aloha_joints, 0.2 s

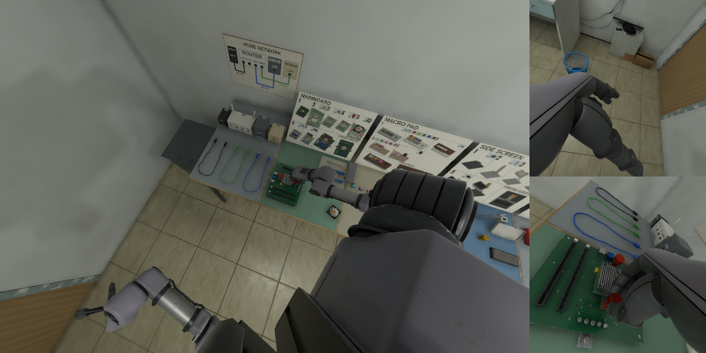R joints -34 24 93 23 -23 1, 244 -414 71, -1 1 -100, 100 1 -1, 13, tips 15 34 124, 22 62 125, 5 61 125, -12 42 56, -28 40 51. L joints 5 2 94 -35 -81 149, 500 405 282, 75 17 -65, 52 -75 41, 96, tips 15 12 123, 26 -105 124, 5 -106 125, -16 -106 122, -40 -102 103. Torso joints 704. Base. Camera 193 -45 991, 21 -29 -93, -81 -59 0
[0.085, 0.028, 1.642, -0.607, -1.411, 2.599, 1.00, 0.015, 0.012, 0.123, 0.026, -0.105, 0.124, 0.005, -0.106, 0.125, -0.016, -0.106, 0.122, -0.040, -0.102, 0.103, -0.594, 0.427, 1.629, 0.404, -0.394, 0.023, 0.13, 0.015, 0.034, 0.124, 0.022, 0.062, 0.125, 0.005, 0.061, 0.125, -0.012, 0.042, 0.056, -0.028, 0.040, 0.051, 0.704, 0.000, 0.000, 0.000]

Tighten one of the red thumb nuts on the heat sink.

[0.086, 0.026, 1.641, -0.609, -1.411, 2.599, 1.00, 0.015, 0.012, 0.123, 0.026, -0.105, 0.124, 0.005, -0.106, 0.125, -0.016, -0.106, 0.122, -0.040, -0.102, 0.103, -0.587, 0.330, 1.575, -0.124, -0.404, 0.660, 0.00, 0.020, 0.066, 0.108, 0.021, 0.044, 0.118, 0.005, 0.045, 0.117, -0.012, 0.043, 0.056, -0.027, 0.040, 0.051, 0.704, 0.000, 0.000, 0.000]
